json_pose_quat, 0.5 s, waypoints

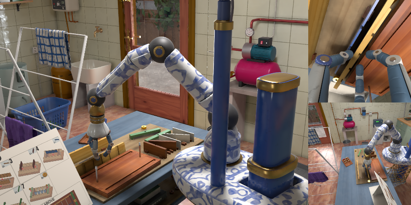R 440 325 72, 0 2 -100, -98 -22 -1, 31, tips 0 -24 147, 20 12 146, -20 12 146. Base. Camera -812 1000 785, 75 -58 -33, -62 -78 -2
{"arm": {"position": [0.440, 0.325, 0.072], "rotation": [0.009, -0.781, 0.625, 0.004], "gripper": 0.031, "thumb": [0.000, -0.024, 0.147], "index": [0.020, 0.012, 0.146], "middle": [-0.020, 0.012, 0.146]}, "base": [0.000, 0.000, 0.000]}

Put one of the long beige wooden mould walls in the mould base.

{"arm": {"position": [0.435, 0.324, 0.070], "rotation": [0.008, -0.781, 0.625, 0.005], "thumb": [0.000, -0.023, 0.147]}}
